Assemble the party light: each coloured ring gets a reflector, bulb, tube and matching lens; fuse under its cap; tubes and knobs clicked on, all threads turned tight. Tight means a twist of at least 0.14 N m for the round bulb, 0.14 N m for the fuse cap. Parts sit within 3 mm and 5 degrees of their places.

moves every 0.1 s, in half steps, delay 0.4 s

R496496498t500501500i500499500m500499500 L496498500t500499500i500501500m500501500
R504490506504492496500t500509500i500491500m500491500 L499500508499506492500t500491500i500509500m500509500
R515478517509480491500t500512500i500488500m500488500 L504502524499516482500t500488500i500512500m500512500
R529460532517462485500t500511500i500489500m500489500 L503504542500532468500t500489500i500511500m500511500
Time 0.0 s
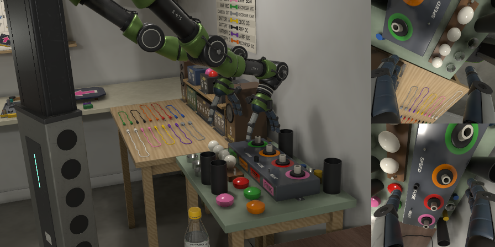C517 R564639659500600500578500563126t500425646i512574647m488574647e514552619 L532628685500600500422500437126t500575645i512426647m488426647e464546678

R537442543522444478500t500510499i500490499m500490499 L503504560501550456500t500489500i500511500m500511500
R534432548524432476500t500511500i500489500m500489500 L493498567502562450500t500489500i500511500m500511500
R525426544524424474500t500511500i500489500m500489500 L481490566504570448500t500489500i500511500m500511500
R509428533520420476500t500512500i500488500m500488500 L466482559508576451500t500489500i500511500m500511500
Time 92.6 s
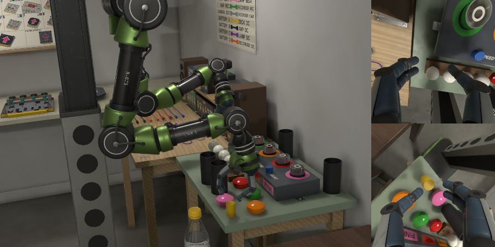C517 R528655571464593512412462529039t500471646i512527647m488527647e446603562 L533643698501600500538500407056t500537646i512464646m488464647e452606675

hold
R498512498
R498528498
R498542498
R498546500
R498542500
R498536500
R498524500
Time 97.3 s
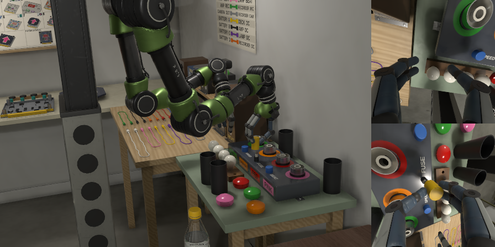C517 R557640646465593487413462469022t500480645i512519647m488519646e500600589 L533643699501600500538500407056t500537646i512464646m488464647e452606675

hold
R498500498t500508498i500493497e500490500 L498500498e500490500
Re500482500 Le500482500
Re498472498 Le498472498
Re498468498 Le496466498
Re498460496 Le496460498
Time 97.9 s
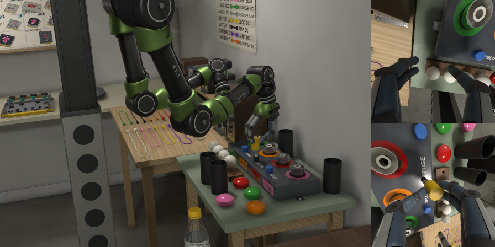C517 R557640646465593488413463469022t500480645i512519647m488519646e500600589 L533643699501600500538500407056t500537646i512464646m488464647e452606675

R498500498e498456496 Le496454498
Re498452496 Le498450498
Re498450498 Le498448498
Re500448498 Le498448500
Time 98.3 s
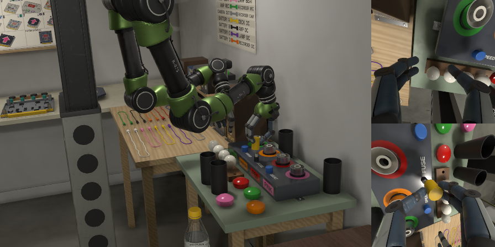C517 R557640646465593487413463469022t500480645i512518646m488519646e499596589 L533643699500600500538500408056t500537646i512464646m488464647e451603675

Re500448500 Le500448500
Re500448500 Le500448500
Re502450502 Le502450500
Ri500495499e502454502 Le502454502
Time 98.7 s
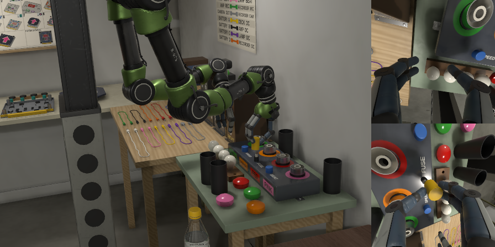C517 R557640646465593487413462469022t500480645i512518646m488519646e499589588 L533643699500600500538500407056t500537646i512464646m488464647e450595674

Re502460502 Le504460502
Re502466502 L498496498e504468502
R500496498 Le504476502
hold
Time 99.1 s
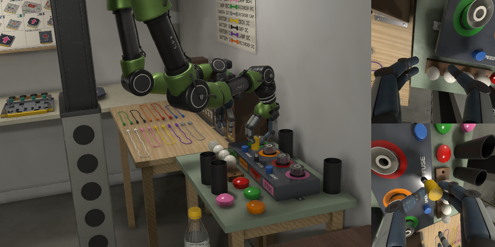C517 R557641646465593487413462469022t500480645i512518646m488519646e498580588 L533643699500600500538500407056t500537646i512464646m488464647e450586674

hold
hold
hold
hold
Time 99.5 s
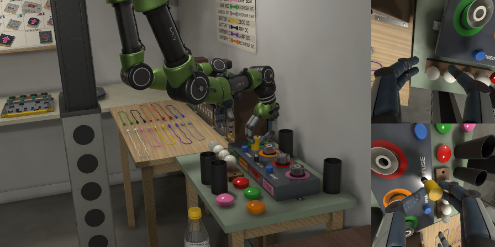C517 R557640646465593487413463469022t500480645i512519646m488519646e499574588 L533643699500600500538500407056t500537646i512464646m488464647e450580674

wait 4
R498498500502500496500
R500498500504500494500
R500498498504500494500
hold
hold
L500498498
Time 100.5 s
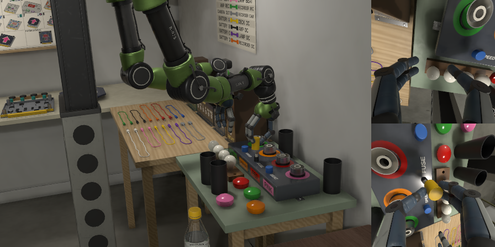C517 R557640646465593488412463469022t500480645i512519646m488519646e498573588 L533643699500600500538500407056t500537646i512464646m488464647e450579674

hold
hold
hold
hold
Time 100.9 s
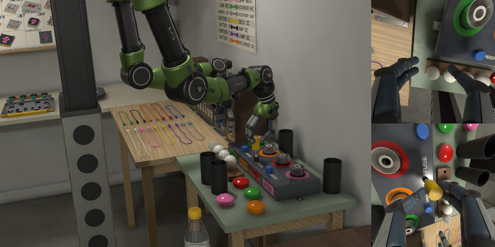C517 R558640646468594489412466468022t500480645i512519646m488519646e497574587 L533643699501600500538500407056t500537646i512464646m488464647e450579674

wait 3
R498500498
R498504498
R498508498
R498510498
R500510498
R500512498
R500512498
R498512498
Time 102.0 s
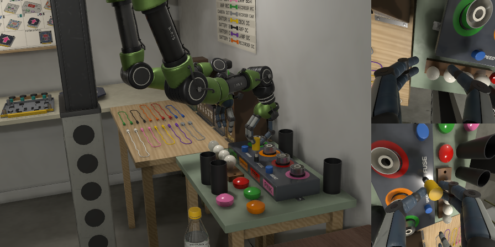C517 R558641646468594489412466468022t500480645i512519646m488519646e497574587 L533643699501600500538500407056t500537646i512464646m488464647e450579674

R498512498
R498512500
R498514500
R498514498
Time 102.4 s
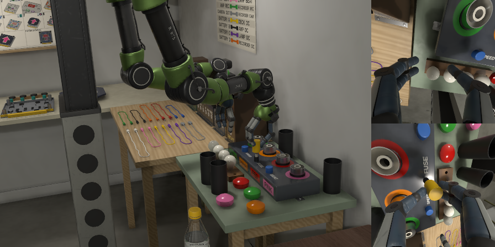C517 R558643646468594489412466468022t500480645i512519646m488519646e498574587 L533643699501600500538500407056t500537646i512464646m488464647e450579674

R498514498
R500512498
R500512498
R498512498
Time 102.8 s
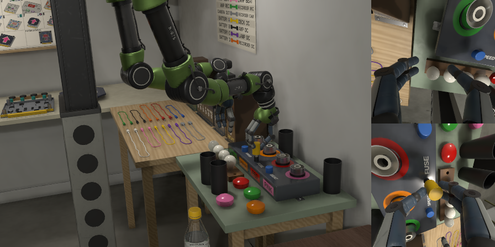C517 R558645646468594489412466468022t500480645i512519646m488519646e498574587 L533643699501600500538500407056t500537646i512464646m488464647e450579674

R498512498
R498512498
R498510498
hold
